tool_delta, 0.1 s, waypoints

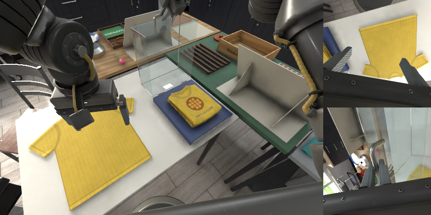R 6 255 693, -34 79 50, 44 61 -66, 10. L -150 320 202, 0 100 0, -99 0 -14, 110. Base. Head -8 52. Camera 623, 0 79 62, 100 0 0

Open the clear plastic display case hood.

R500497506501500500497 L501500501 B500500500 E499500
